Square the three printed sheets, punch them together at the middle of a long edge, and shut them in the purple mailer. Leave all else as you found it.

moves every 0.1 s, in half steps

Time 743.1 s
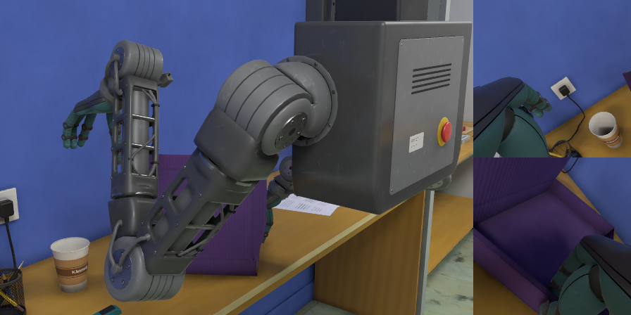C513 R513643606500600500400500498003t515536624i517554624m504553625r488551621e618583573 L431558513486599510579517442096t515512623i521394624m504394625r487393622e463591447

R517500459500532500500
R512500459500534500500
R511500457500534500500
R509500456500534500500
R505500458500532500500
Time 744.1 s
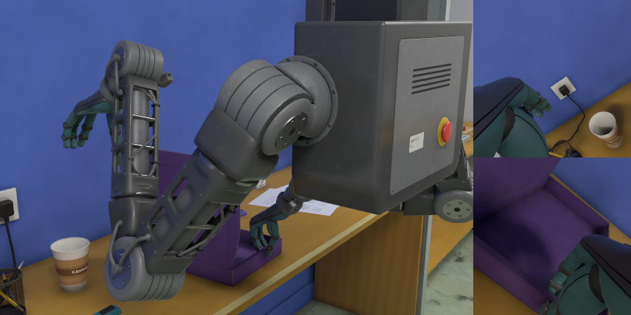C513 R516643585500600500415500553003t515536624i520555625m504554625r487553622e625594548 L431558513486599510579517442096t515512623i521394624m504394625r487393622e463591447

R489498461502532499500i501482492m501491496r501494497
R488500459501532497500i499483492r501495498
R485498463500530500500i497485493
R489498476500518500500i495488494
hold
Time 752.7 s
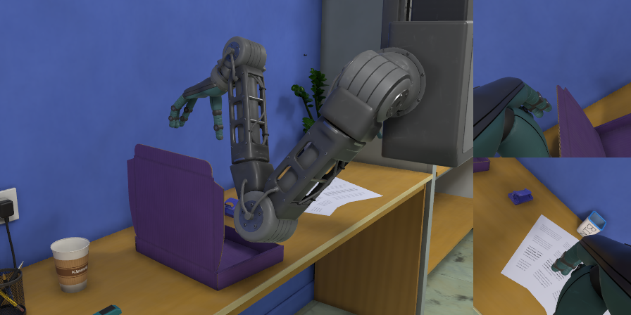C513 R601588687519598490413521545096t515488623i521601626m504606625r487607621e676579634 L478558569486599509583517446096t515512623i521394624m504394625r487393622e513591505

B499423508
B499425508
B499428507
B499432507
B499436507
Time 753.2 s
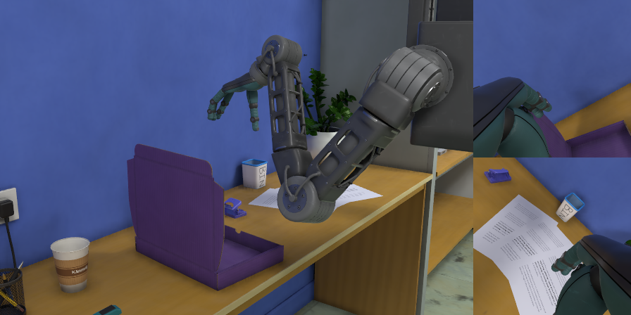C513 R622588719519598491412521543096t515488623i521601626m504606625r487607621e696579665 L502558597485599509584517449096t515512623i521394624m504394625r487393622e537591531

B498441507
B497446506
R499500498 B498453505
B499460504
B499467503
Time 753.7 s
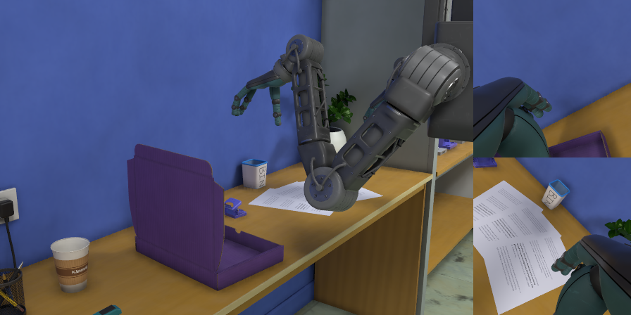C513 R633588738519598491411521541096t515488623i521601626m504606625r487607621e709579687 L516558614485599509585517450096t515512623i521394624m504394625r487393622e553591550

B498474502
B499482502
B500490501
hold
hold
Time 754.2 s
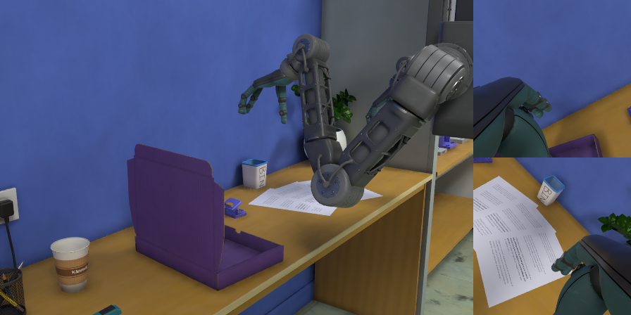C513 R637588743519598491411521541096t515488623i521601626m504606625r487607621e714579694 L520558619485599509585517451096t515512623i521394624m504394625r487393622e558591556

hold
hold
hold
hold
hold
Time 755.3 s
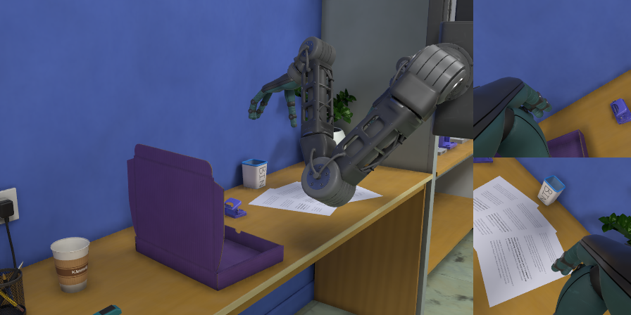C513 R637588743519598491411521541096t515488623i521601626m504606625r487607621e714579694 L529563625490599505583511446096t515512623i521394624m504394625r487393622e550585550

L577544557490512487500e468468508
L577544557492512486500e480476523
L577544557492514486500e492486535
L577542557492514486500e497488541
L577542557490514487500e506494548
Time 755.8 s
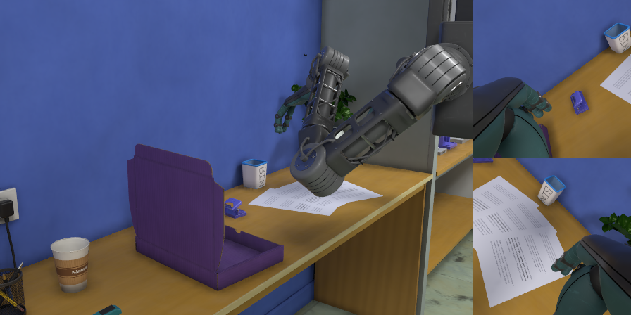C513 R637588743519598491411521541096t515488623i521601626m504606625r487607621e714579694 L548574639501600497577497436096t515512623i521394624m504394625r487393622e546580556

L574544556490512487500e518506553
L576544556490512487500e528514557
L577542557492514486500e520502553
L577540557492514488500e502480548
L568540553492512488500e486464542
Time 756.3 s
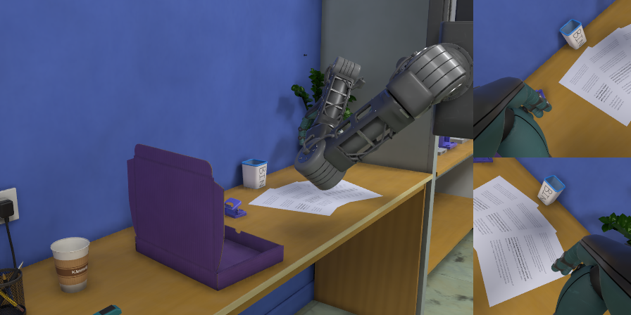C513 R637588743519598491411521541096t515488623i521601626m504606625r487607621e714579694 L568584653511599487568483429096t515512623i521394624m504394625r487393622e549579569

L544526535e488472527
L517510514498502496500
hold
hold
hold
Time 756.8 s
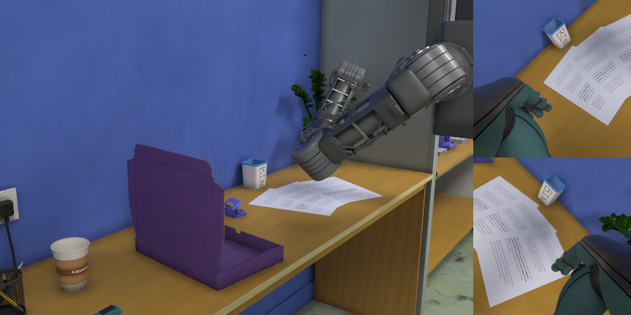C513 R637588743519598491411521541096t515488623i521601626m504606625r487607621e714579694 L574588657514598484565479427096t515512623i521394624m504394625r487393622e548576573

L500500500
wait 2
Lt500501500i500498500
Lt500507497i500492496m500495498r500498499
Lt498514492i500483490m500489493r500491495
Lt500520488i500479485m500481487r500487492
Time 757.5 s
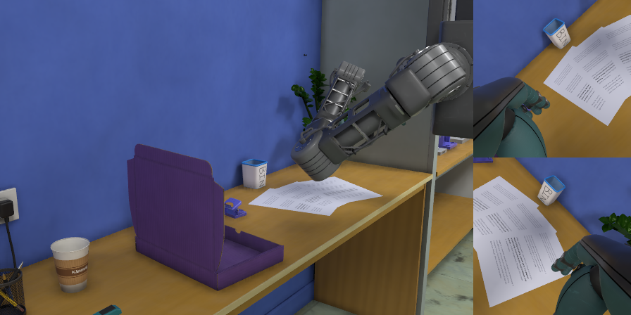C513 R637588743519598491411521541096t515488623i521601626m504606625r487607621e714579694 L574588657514598485565479427096t514522618i521385620m504386621r487388619e548576572

Lt500517487i500482487m500481486r500480486
Lt501511490i500490490r500486489
Lm500494495r500491492
Lm500498498r500496496
hold
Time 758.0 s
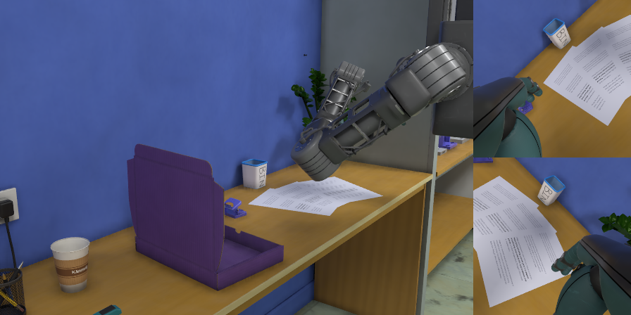C513 R637588743519598491411521541096t515488623i521601626m504606625r487607621e714579694 L574588657514598485565479427096t515536607i521370608m504370608r487370605e548576572

Li500500499
hold
Rt500496498i500509496m500503499r500501500
Rt500488494i500518491m500510495r500506497
Rt499481489i500523486m500518489r500513493
Rt498481487i500521485m500518487r500520487
Rt499487489i500513489m500511491r500514489
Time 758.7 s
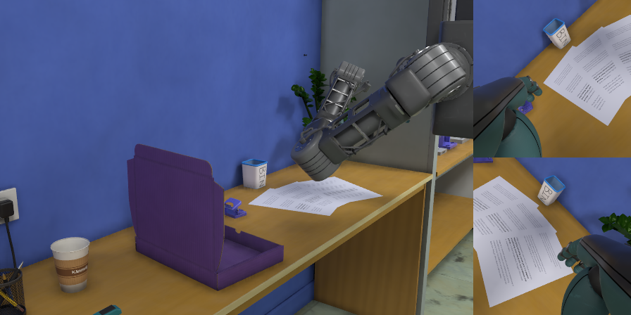C513 R637588743519598491411521541096t515473615i521620617m504619617r487616617e714579694 L574588657514598485565479427096t515536607i521370607m504370608r487369605e548576572

Rt501494493i500507493m500508493
Rr500506495
hold
R500502500r500503497 L500502500
R500512500e500514500 L500512500e497512499
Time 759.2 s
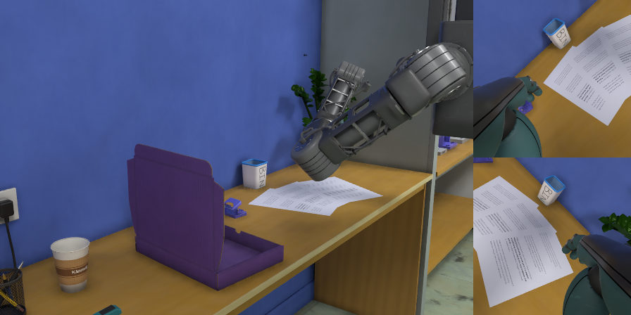C513 R637588743519598491411521541096t516464606i521629607m504630608r487631605e714579694 L574588657514598485565479427096t515536607i521370607m504370608r487369605e548576572

R500528500e500530500 L500530500e497528499
R500546500e500544500 L499544498e499544498
R500550500e501546497 L499550498e501548497
R500548500e501546497 L500548500e501546497
R500536500e499542503 L500538500e499540503
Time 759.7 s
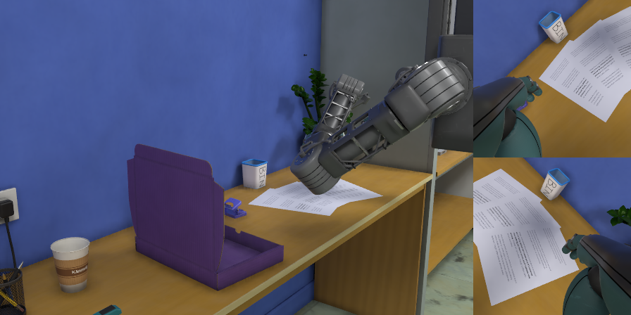C513 R637597743519598491411521541096t516464606i521629607m504630608r487631604e714588693 L574597657514598485565479427096t515536607i521370607m504370608r487369605e548585572

R500520500e500526504 Le498526505
L500504500
L501498502
hold
hold
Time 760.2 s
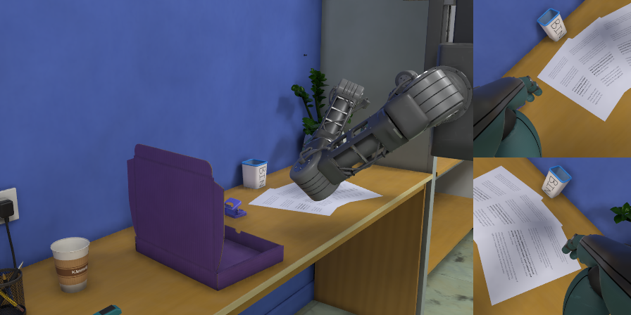C513 R637600743519598491411521541096t516464606i521629607m504630608r487631604e714591694 L574600657514598485565479427096t515536607i521370607m504370608r487369605e548588573

hold
R500500500 B500500497
B500500487
B500500472
B500500455
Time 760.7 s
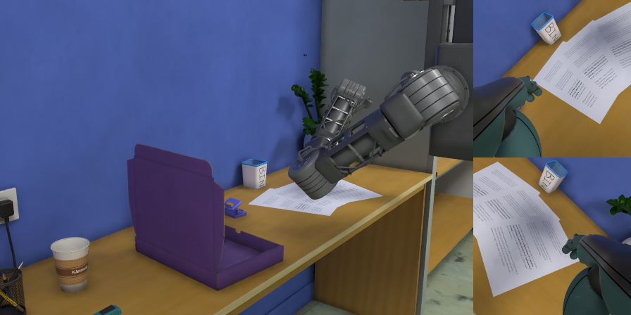C513 R644601743519598490413521545096t516464606i521629607m504630608r487631604e717591692 L577600660513598484562479424096t515536607i521370607m504370608r487369605e547588576

B500500441
B500500431
B500500425
B500500423
B500500425
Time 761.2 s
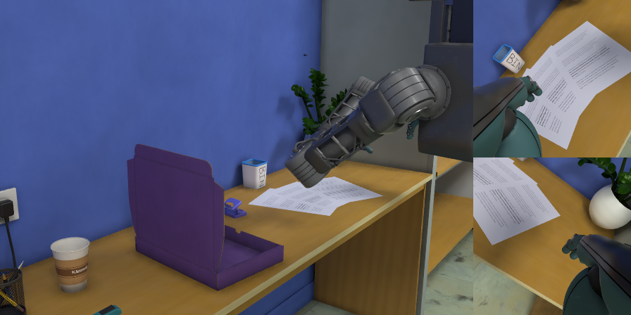C513 R682600740516598486427521565096t516464606i521629607m504630608r487631604e739591673 L596600676509598481541479411096t515536607i521370607m504370608r487369605e547588600

B500500431
B500500441
B499500455
B499500471
B500500487
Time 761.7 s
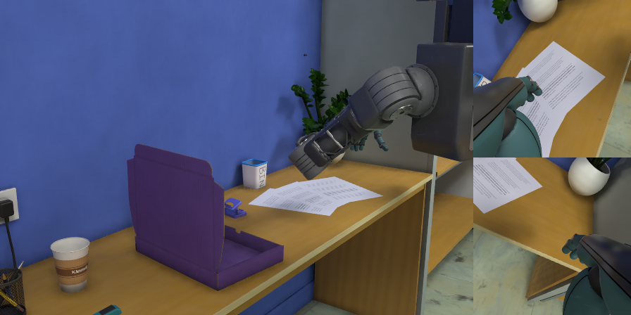C513 R706600732513598484438521576096t516464606i521629607m504630608r487631604e753591654 L611601683505598480527479406096t515536607i521370607m504370608r487369605e551588618

hold
hold
hold
hold
hold
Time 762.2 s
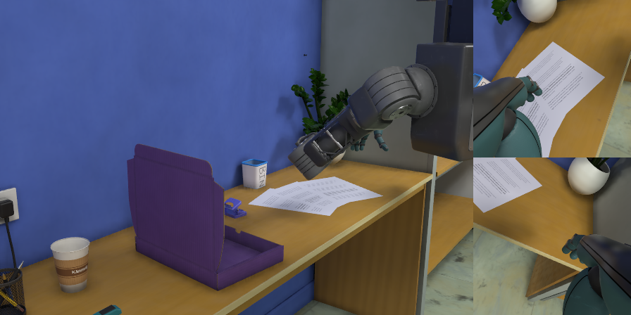C513 R706601732513598484439521576096t516464606i521629607m504630608r487631604e754591654 L612601683505598480526479406096t515536607i521370607m504370608r487369605e551588619

hold
R465516514504502500500 L456502491503494501500t500492507i500512510m500512510r500512510e453482480
R429534528506506499500 L414506480505490502500t500488510e423478452
R402544536509508500500 L379508476506486504500t500489509i500512510m500513510r500512509e413484430
R401544534509508500500 L381508475506486504500t500492505i500505504m500506504
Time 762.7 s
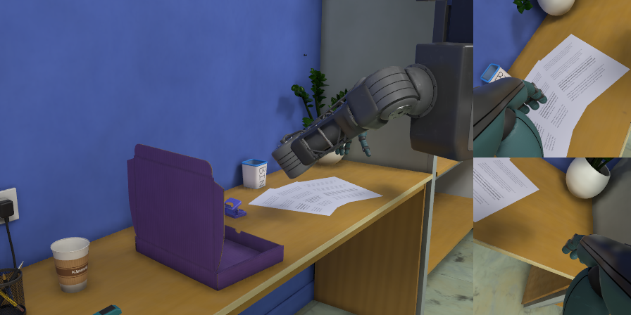C513 R692607737513598487442518579096t516464606i521629607m504630608r487631604e751592658 L595602680505599484533483407096t515525616i521382617m504383619r487382615e539586611

R410544534509508500500 L390510475506486504500t500496503i500502501m500502500r500503502
R411544536509506500500 L392510475506486504500t500493503i500509503m500505501
R407544536509506500500 L386508477507484506500t500503498i500502501m500501501r500501501
R406542534511508499500 L385508475507484506500t500502498m500500501
R408542535511508499500 L388510476506486504500t500498501i500498499m500499500e453474411
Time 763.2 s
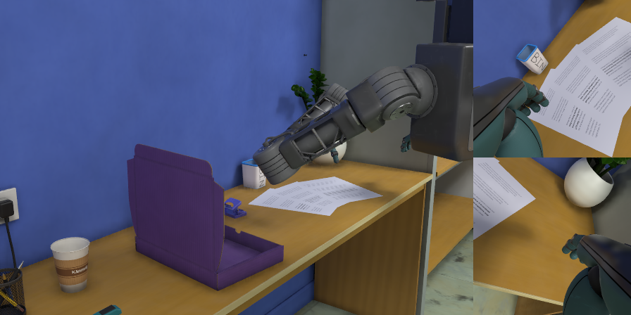C513 R670617746513599494447512584096t516464606i521629607m504630608r487631604e739596668 L567604674503599490545490411096t515523617i521386619m504385620r488384617e525583590

R408542535509508500500 L387510474506486504500t500484505i500508503m500505501
R407544536509506500500 L385508475506486504500t500501500i500499500m500499500
R407544536509506500500 L387508474508486503500t500500499i500499500m500500501e477476416
R408544535511508499500 L390508475508486503500t500507497i500495498m500497499
R410542534510508498500 L390510475507486506500
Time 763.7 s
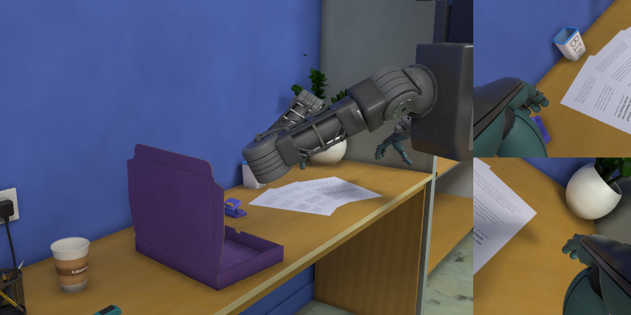C513 R649627755513599499452507588096t516464606i521629607m504630608r487631604e720601675 L542606669502600495554495416096t515518619i521387620m504386621r488384617e517576569

R408542535508508499500 L388508476507486506500t500503499
R407542538509506500500 L387508474506486504500
R408544535509506500500 L387508474508486503500
R416542532511506499500 L387510474506486504500
R444526521 L390510475507486506500
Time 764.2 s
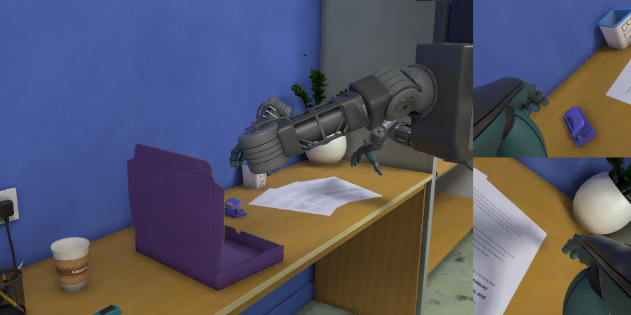C513 R624639764515599506458501591096t516464606i521629607m504630608r487631604e698601679 L512609662498600501565502424096t515521618i521385619m504385620r488384617e514566553

R478510510 L397508477507486506500
L433504484
L475502494503496501500
R500500500 L498500501
hold
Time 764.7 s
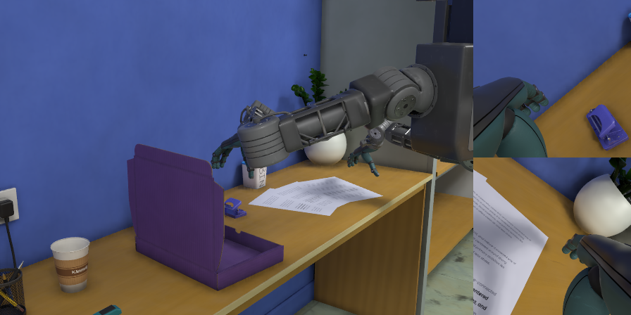C513 R623639765514599507458500591096t516464606i521629607m504630608r487631604e695601680 L500610660496600504569506428096t515521618i521385619m504385620r487384617e514562548

hold
L500528533497502499500t500502499i500498499m500499499r500498499
L498554567497504497500e510562570
L498570591496504495500i500499499r500499499
R502498504500502500500 L494566588497504497500
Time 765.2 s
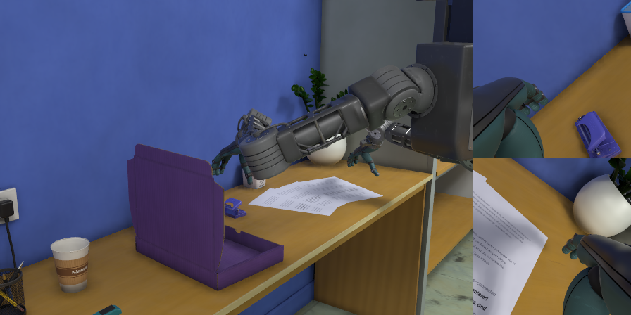C513 R623639765514599507458500591096t516464606i521629607m504630608r487631604e695601680 L499620673498600502567502426096t515523617i521384618m504384619r487383616e516571559

L495572581497504497500
L496572572497504497500
L497564552
L499556527500502500500
L499554507
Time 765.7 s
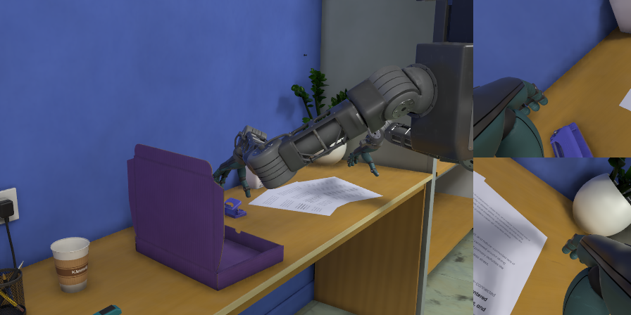C513 R623639765514599507459500591096t516464606i521629607m504630608r487631604e695601680 L499635686500600500565500424096t515523617i521384618m504384619r487383616e521582576

L499556498
L500556500
L498550501
L500532500
L499514498
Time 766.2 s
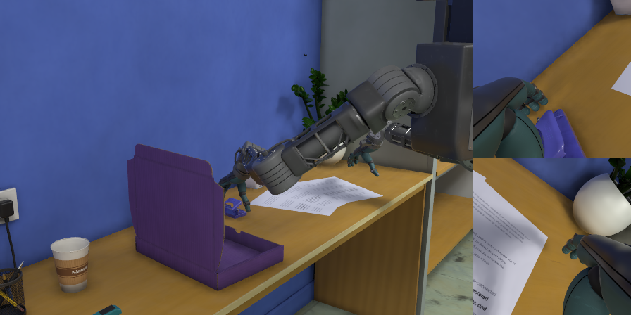C513 R623639765514599506459500591096t516464606i521629607m504630608r487631604e695601680 L499647686500600500565500424096t515523617i521384618m504384619r487383616e524586577

hold
R500500500
hold
Lt500491505i500511506m500511506r500512506
Lt500489506
Li500511506m500511505r500511505
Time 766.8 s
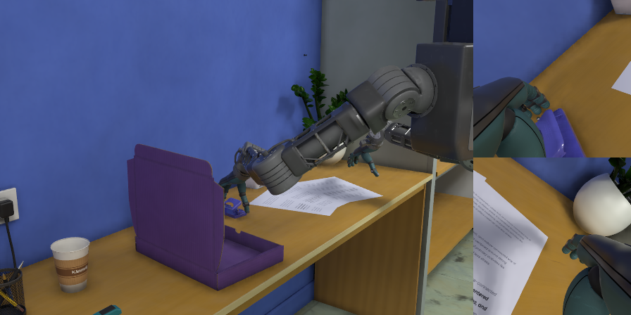C513 R623639765514599506459500591096t516464606i521629607m504630608r487631604e695601680 L499647686500600500565500424096t515517621i521392622m504392624r487392620e524586577

Lt500493503i500510503m500511502r500509501
Lt500491502i500509501m500513500r500513500
Lt500491501i500512500m500499500r500512500
Lt500494501i500510500m500495500r500506500
Lt500507498i500502500r500505500
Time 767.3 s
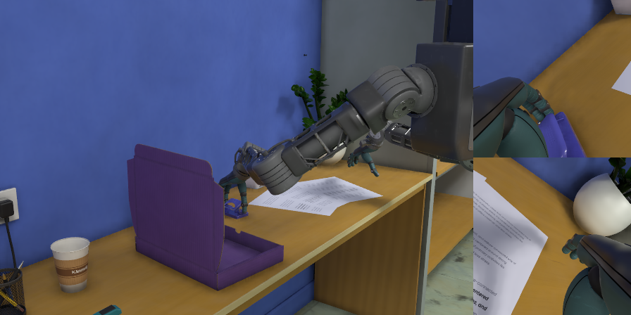C513 R623639765514599506459500591096t516464606i521629607m504630608r487631604e695601680 L499647686500600500565500424088t515506624i521407625m504398625r488408621e524586577

Lt500491502i500503501m500507500r500502500
hold
Lt500487502i500503501m500507500
Lt500493501i500502500
hold
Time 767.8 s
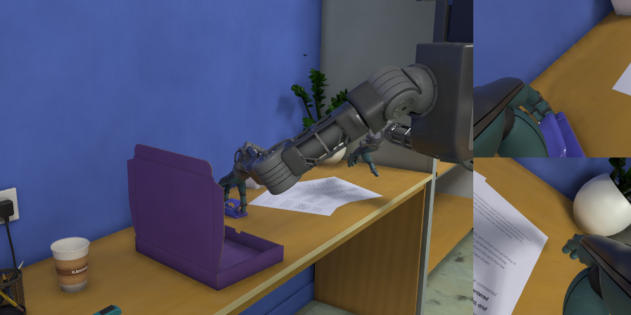C513 R623639765514599506459500591096t516464606i521629607m504630608r487631604e695601680 L499646686500600500565500424081t515502625i521409626m504402625r488410621e524586577

Lm500504500
Lm500505500
L502500499
L504488498500506500500t500494500m500504500
L508476499500516500500
L514476496500532500500t500495500i500502500m500503500r500502500
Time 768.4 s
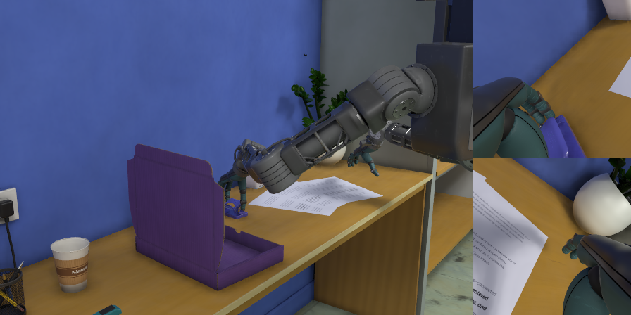C513 R623639765514599506459500591096t516464606i521629607m504630608r487631604e695601680 L500643686500600500560500420073t515496625i521410626m504406625r488410621e523585576

L519486494500544500500t500494500i500504500m500504500r500501500
L523496492500554500500t500493500i500505500m500504500e479474479
L522500495500546500500t500492500i500506500m500505500
L510498498500526500500t500492500i500507500m500506500r500506500
L504498500t499506499i500496500m500503500r500500501
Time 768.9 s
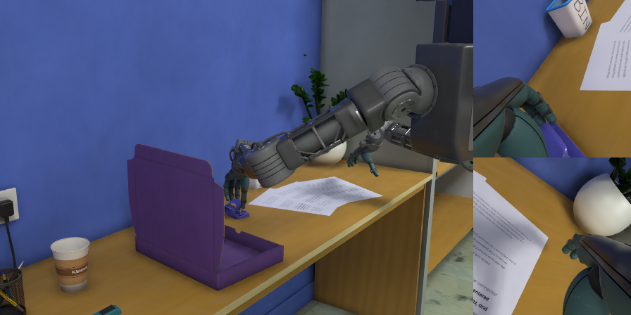C513 R623639765514599506459500591096t516464606i521629607m504630608r487631604e695601680 L504642684499600500530500405056t516486625i521418626m504412625r488414621e520580572

Lr500499500
hold
L500500500500500500500t500505500i500496500m501498500r500497500
Lt500514500i500486500m501484500r500488500
Lt501523496i500475494m500473496r500479497
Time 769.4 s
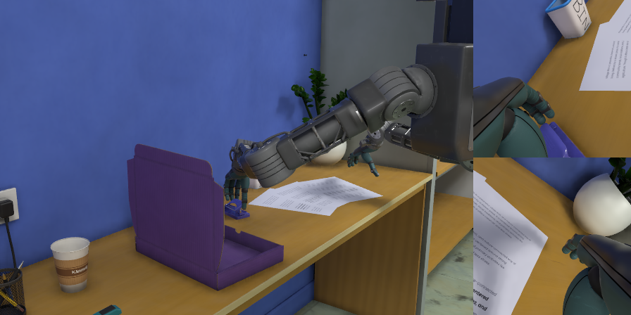C513 R623639765514599506459500591096t516464606i521629607m504630608r487631604e695601680 L504642684500600500530500405086t514503625i521402626m504402626r488404622e520580572

Lt501522493i500476491m500479495r500476493
Lt500516492i500485492m500485493r500483493
Lr500490495
Lr500496498
Lt500502499
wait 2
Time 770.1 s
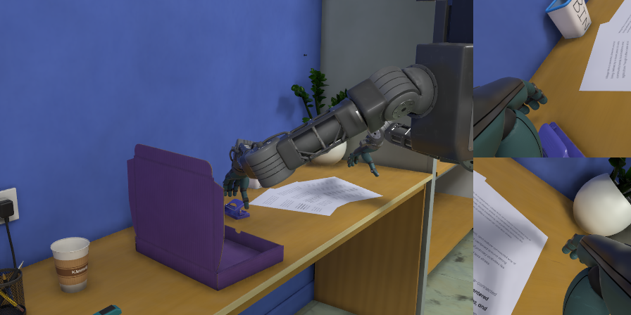C513 R623639765514599506459500591096t516464606i521629607m504630608r487631604e695601680 L504642684500600500530500405096t515524616i521383617m504382618r487382614e520580572

L497500499500490500500
L495502498500480500500
L495502498500476500500
L494502501500476500500
L494502501500478500500
